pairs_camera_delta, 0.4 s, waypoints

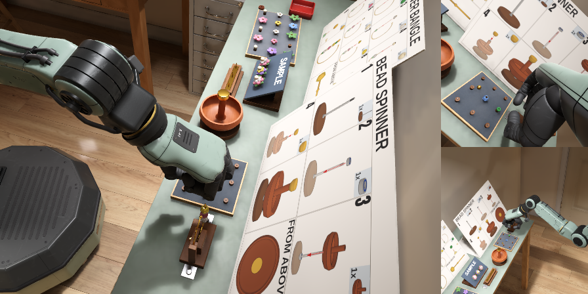R -44 60 597, -9 60 80, 99 16 -1, 4, tips 22 40 129, 24 73 131, 8 52 89, -13 48 80. Camera 598, 8 -60 -80

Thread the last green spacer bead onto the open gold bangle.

position x=+15 y=+24 z=+25 rotation rx=-0.2 ry=+0.4 rz=-0.3 grip=+1 thumb thumb_x=+0 thumb_y=+0 thumb_z=+0 index index_x=+0 index_y=-1 index_z=+0 middle middle_x=+0 middle_y=+0 middle_z=-1 ring ring_x=+0 ring_y=+0 ring_z=-1
